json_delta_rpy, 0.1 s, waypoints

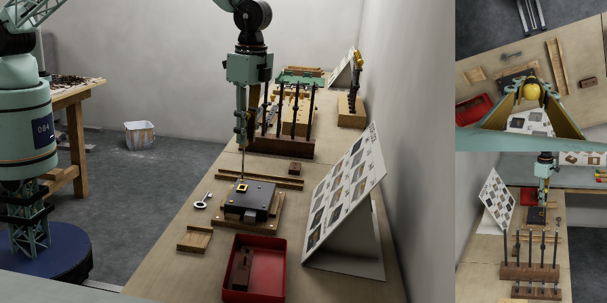R 959 -181 967, 0 0 -100, 42 91 0, 30. Base. Camera 1167 -1349 1362, -20 91 -35, 97 23 4

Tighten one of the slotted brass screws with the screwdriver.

{"arm": {"position": {"x": -1.9, "y": -0.5, "z": 2.0}, "rotation": {"roll": -0.1, "pitch": -0.1, "yaw": 0.0}, "grip": 0.00}, "base": {"forward": -0.5, "left": 0.0, "turn_left": 0.0}}
